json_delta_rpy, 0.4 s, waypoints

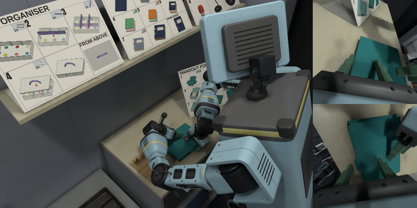R 345 -59 45, 35 -10 -93, 90 -26 37, 70. L 468 -103 35, -29 -73 -62, -96 26 13, 60. Base. Camera -24 754 1063, 45 -63 -63, -84 -54 -6

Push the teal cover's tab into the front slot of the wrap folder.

{"right": {"position": {"x": 8.3, "y": -5.9, "z": -2.6}}, "left": {"position": {"x": -1.6, "y": 1.2, "z": -8.6}, "rotation": {"roll": 0.8, "pitch": -0.6, "yaw": -0.2}, "grip": 0.54}, "base": {"forward": 0.1, "left": 0.0, "turn_left": 0.0}}
